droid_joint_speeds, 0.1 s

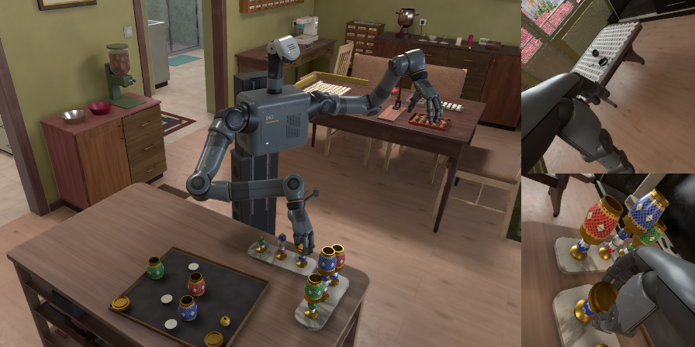R joints 25 47 -48 120 14 -88 77, 538 -158 99, 1 0 -100, 96 -28 1, 46, tips 16 16 123, 26 78 124, 6 78 124, -13 42 57. L joints 0 77 47 120 85 -103 20, 420 462 445, 0 0 -100, -100 0 0, 96, tips 17 13 122, 29 -106 123, 6 -107 125, -18 -107 121. Torso joints 674. Camera 1442 -857 1020, -76 43 -49, 49 87 2

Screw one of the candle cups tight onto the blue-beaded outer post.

[0.13, -0.54, -0.01, -0.34, -0.31, -0.90, 0.81, 0.68, 0.000, 0.000, 0.000, 0.000, 0.000, 0.000, 0.000, 0.000, 0.000, 0.000, 0.000, 0.000, 0.00, 0.00, 0.00, 0.00, 0.00, 0.00, 0.00, 0.00, 0.000, 0.000, 0.000, 0.000, 0.000, 0.000, 0.000, 0.000, 0.000, 0.000, 0.000, 0.000, 0.000]
